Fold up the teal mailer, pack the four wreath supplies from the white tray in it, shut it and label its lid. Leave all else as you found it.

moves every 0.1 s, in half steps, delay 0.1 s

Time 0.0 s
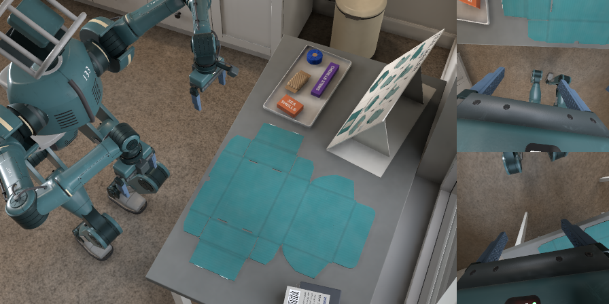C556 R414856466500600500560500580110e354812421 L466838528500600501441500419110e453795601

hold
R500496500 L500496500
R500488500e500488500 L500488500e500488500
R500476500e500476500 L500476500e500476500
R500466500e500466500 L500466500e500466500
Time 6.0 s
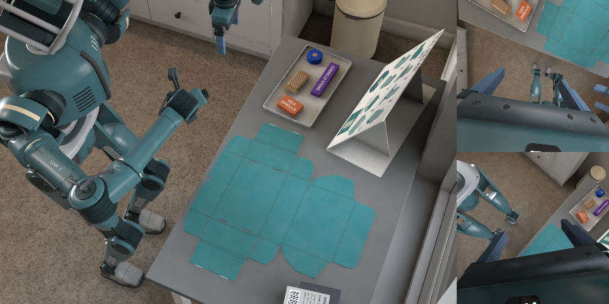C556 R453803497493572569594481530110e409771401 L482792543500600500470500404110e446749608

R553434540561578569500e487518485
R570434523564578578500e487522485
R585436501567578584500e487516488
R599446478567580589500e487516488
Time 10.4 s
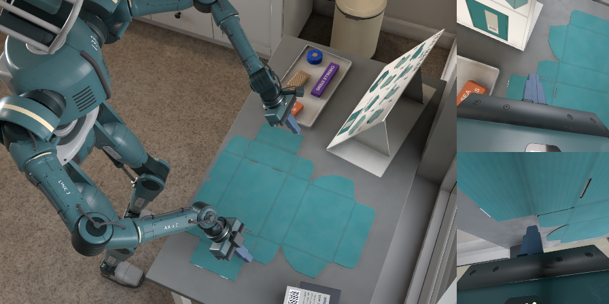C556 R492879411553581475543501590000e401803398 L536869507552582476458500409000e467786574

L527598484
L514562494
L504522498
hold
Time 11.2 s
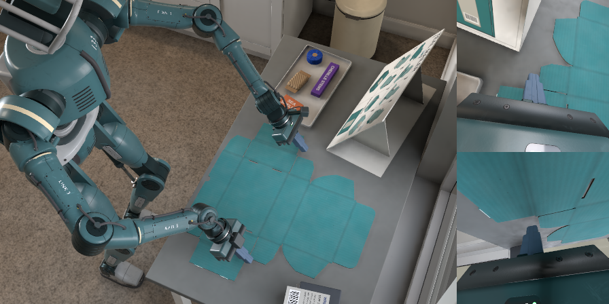C556 R493882410553581475543501590000e401804398 L538883505553581475458500409000e465798565

R496522504501500499500 L497520500
R495508509 L490512502
R487502510 L483504503
R475502515 L471502511
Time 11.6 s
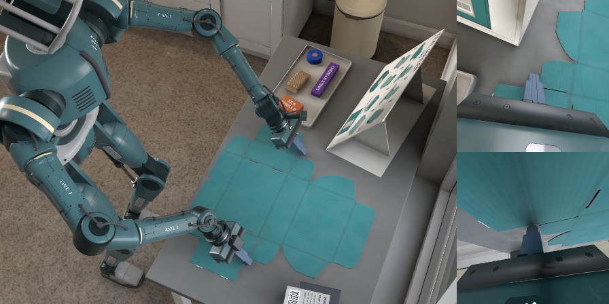C556 R491884412554581475543500590000e401805399 L536886506554581475458500409000e465800566

R464500521 L459504519
R454500525 L452504526500500503500e500486547
R454500525 L451504528e498488545
R454500525 L451504528e495492545
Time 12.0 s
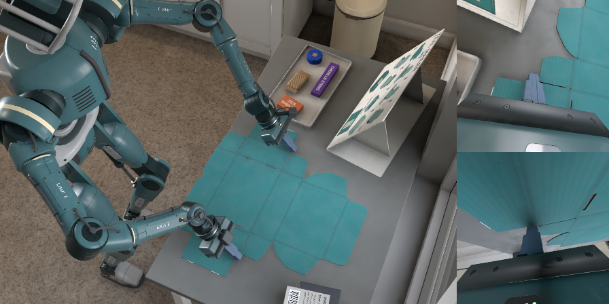C556 R481884417553581475543500590000e396805395 L526886511553581475458500409000e465797575

R458498523 L454500525
R475482512 L472484515
R494468506504502501500 L487468502501502499540
R505468515524520509500e513476498 L466462484508522489540
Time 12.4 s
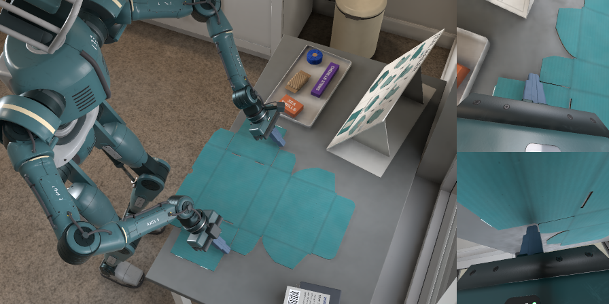C556 R477881419553581475543499590000e393804393 L521882513554581475457500410001e464795583

R505478535544538517500e521484507 L427472475517542480540
R504482545553546520500 L410474472519550474540
R501484545554548522500 L406476471519552471500e496490518
R502482547554548522500 L406476468518554473500e499488510
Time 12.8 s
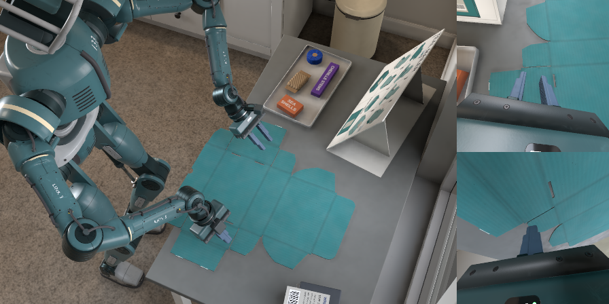C556 R478876430534594497574475562000e396802394 L500876506557573464428524435042e463792588

R504482548554548522500 L405478469518554473500e500490503
R505484549556548520500 L406490471518552473500
R507488551556548520500 L405504469518552473500e497526494
R510502556554548522500 L405514469518552473500e497534492
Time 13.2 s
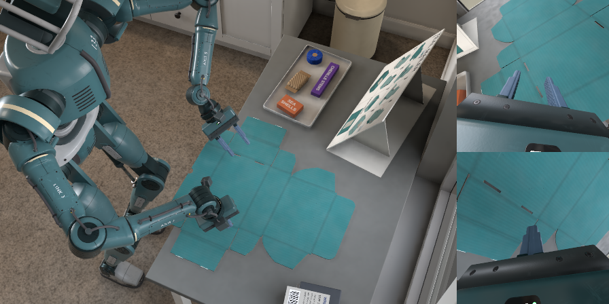C556 R479873439524594522592470525000e398805397 L482874501555568452417545467050e463793588

R514516563554548522500 L405516469518552473500e496540490
R515522565556548520500 L403516468518554473500e493544487
R517522563554548519500 L402518469519554471500e493544485
R518522562554548519500 L403518471519552471500e492544479
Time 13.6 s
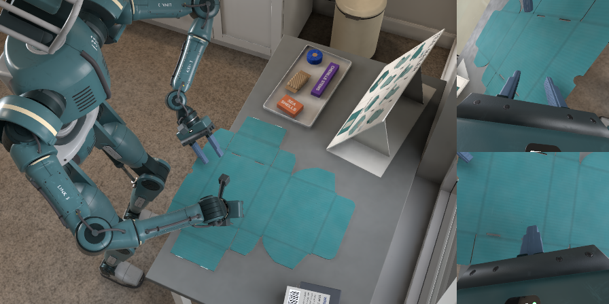C556 R482877453524583551597484480000e399814402 L461877494548565441423564508050e462802585

R517520558551544519500 L409518474518548476500e492542479
R512512534531528511500 L443510484511530486500e495524487
R506504511511510503500
L500500500500502500500
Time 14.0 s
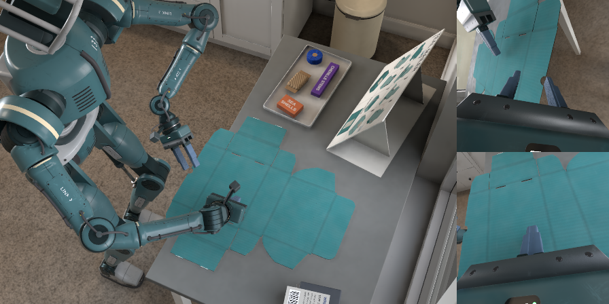C556 R485879461530570564590501457000e398821406 L448879490541565436436571530050e461807582

hold
hold
R503512497497500500500 L503528494
R506522497 L505550489
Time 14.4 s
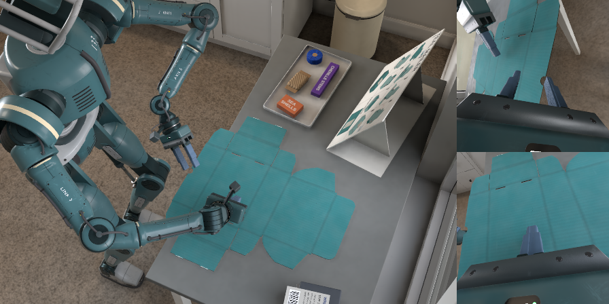C556 R485881461530571564590500457000e398821406 L449883489541565436436570530050e460809581

R504524498 L519542477500502500500
R501518499 L533516471
L528482477e512478481
L517456488e515464493
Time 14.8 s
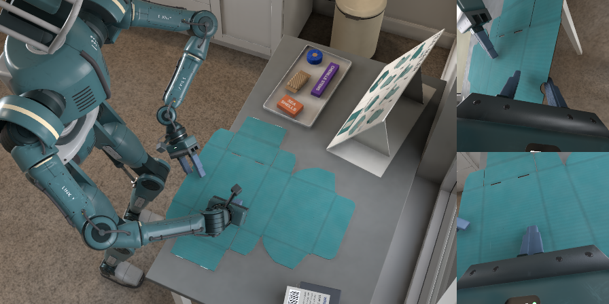C556 R486883460531571564590500457000e399823408 L453884485540565435436570531051e461810577

R497508500 L521446490e516458498
R496510502499500501500 L525448488e511464503
L520466491e498498517
L513486495499498499500e482534533
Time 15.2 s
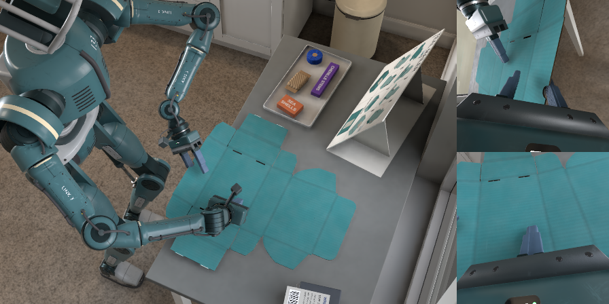C556 R486882461531570564590499457000e399823408 L456876483540565436436570531051e462804579

Le472550537
L507496496e468552536
L507496496499500499500e465552533
R494518500 Le462552530
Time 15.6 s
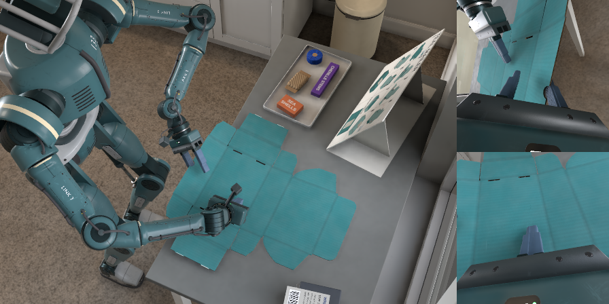C556 R486882461531570564590499457000e399822408 L457876483540565436436570531051e456815586

Le461550526
Le459550522
L506496497e457550519
L510496496503500506460e472532509
